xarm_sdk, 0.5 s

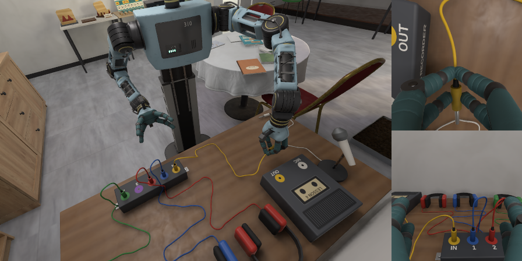R 397 -219 191, 99 16 3, 16 -99 0, 112, tips 19 -66 131, 19 66 131, -19 66 131, -19 -66 131. L 593 172 92, 2 -4 -100, -96 -28 0, 0, tips 19 2 131, 19 -7 132, -19 -12 131, -19 12 130. Base. Camera 943 -217 661, -70 20 -69, 35 93 -9
right.set_servo_cartesian([396.8, -219.2, 190.6, -6.2, -88.3, -164.6])
right.set_gripper_position(850)
right.move_thumb(18.9, -66.2, 131.3)
right.move_index(18.6, 66.2, 131.1)
right.move_middle(-18.6, 66.3, 131.1)
right.move_ring(-18.6, -65.9, 131.0)
left.set_servo_cartesian([592.8, 172.2, 91.6, -179.7, -2.6, -73.9])
left.set_gripper_position(0)
left.move_thumb(18.5, 2.2, 131.4)
left.move_index(18.6, -7.0, 132.1)
left.move_middle(-18.6, -12.2, 130.5)
left.move_ring(-18.6, 11.6, 130.4)
base.move(0.0, 0.0, 0.0)

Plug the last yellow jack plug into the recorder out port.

right.set_servo_cartesian([396.7, -219.2, 190.5, -5.2, -88.3, -165.7])
right.move_thumb(18.8, -65.5, 130.9)
right.move_index(18.6, 66.5, 130.8)
right.move_middle(-18.6, 65.6, 130.6)
right.move_ring(-18.6, -65.8, 130.6)
left.set_servo_cartesian([634.9, 139.5, 114.4, -174.7, -25.9, -64.0])
left.move_thumb(18.5, -28.4, 107.9)
left.move_index(18.6, 36.0, 94.1)
left.move_middle(-18.6, 28.5, 99.4)
left.move_ring(-18.6, -28.7, 99.1)
base.move(0.0, -0.1, 0.0)
